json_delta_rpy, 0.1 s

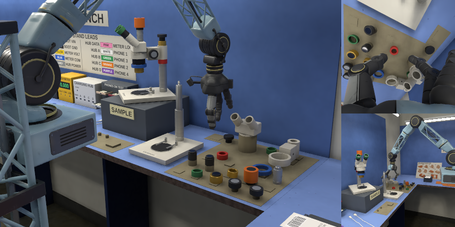R 728 -157 147, 5 0 -100, 96 27 5, 56, tips 0 -41 176, 30 124 157, 0 39 178, -30 125 157. Base. Camera -526 -855 599, 78 56 -29, 58 -82 -2

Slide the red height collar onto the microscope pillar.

{"arm": {"position": {"x": -0.7, "y": -5.9, "z": -14.4}, "rotation": {"roll": -0.1, "pitch": 0.2, "yaw": 8.1}}}
